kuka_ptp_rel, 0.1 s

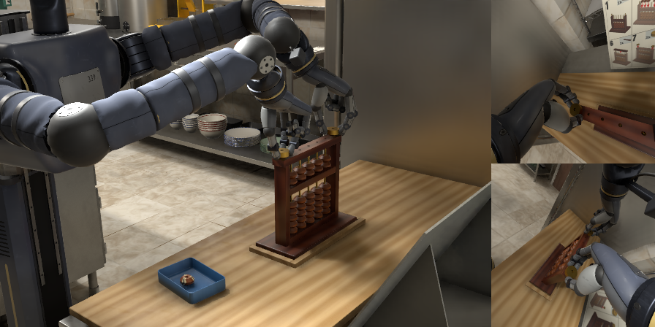R joints 89 19 -74 80 99 -71 -22, 552 43 230, 0 -1 -100, 13 99 -1, 21, tips 15 31 123, 24 67 125, 6 67 125, -10 40 62, -21 40 56. L joints 111 42 -104 102 68 -87 90, 592 218 231, -1 1 -100, -86 -50 0, 21, tips 17 -28 124, 24 -64 125, 6 -64 125, -10 -41 63, -21 -39 57. Torso joints 647. Base. Camera 1025 -986 614, -44 83 -34, 89 46 -3

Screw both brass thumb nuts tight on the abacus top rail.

R: PTP_REL {A1 0.97, A2 0.48, A3 -1.54, A4 3.77, A5 -7.08, A6 0.24, A7 14.65}
R: GRIP(6.0)
R: SET_thumb({thumb_x 0.5, thumb_y 1.4, thumb_z -0.3})
R: SET_index({index_x 0.1, index_y -1.5, index_z -0.6})
R: SET_middle({middle_x 0.0, middle_y -1.2, middle_z -0.1})
R: SET_ring({ring_x 0.0, ring_y -0.1, ring_z -1.6})
L: PTP_REL {A1 -0.91, A2 3.00, A3 1.02, A4 0.54, A5 1.47, A6 6.01, A7 -10.79}
L: GRIP(5.2)
L: SET_index({index_x -0.5, index_y 0.9, index_z 0.0})
L: SET_ring({ring_x 0.0, ring_y 0.0, ring_z -1.4})
L: SET_little({little_x 0.0, little_y -1.0, little_z -1.7})
SET_torso({t1 1.2})
